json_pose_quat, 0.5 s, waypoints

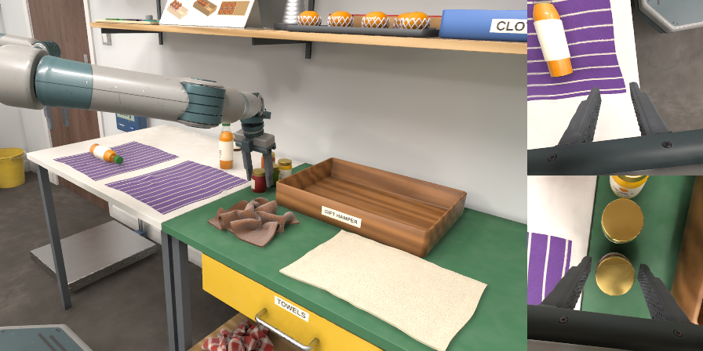R 758 -391 38, 21 0 -98, 1 -100 0, 72. L 456 334 147, 0 -1 -100, -100 2 0, 45. Base. Camera -195 -1180 529, 72 59 -36, 64 -77 3
{"right": {"position": [0.758, -0.391, 0.038], "rotation": [0.001, 0.994, 0.003, 0.105], "gripper": 0.072}, "left": {"position": [0.456, 0.334, 0.147], "rotation": [0.002, 0.700, -0.714, 0.004], "gripper": 0.045}, "base": [0.000, 0.000, 0.000]}

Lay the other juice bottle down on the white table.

{"right": {"position": [0.742, -0.357, 0.104], "rotation": [-0.001, 0.986, 0.002, 0.168], "gripper": 0.080}, "left": {"position": [0.455, 0.335, 0.147]}}
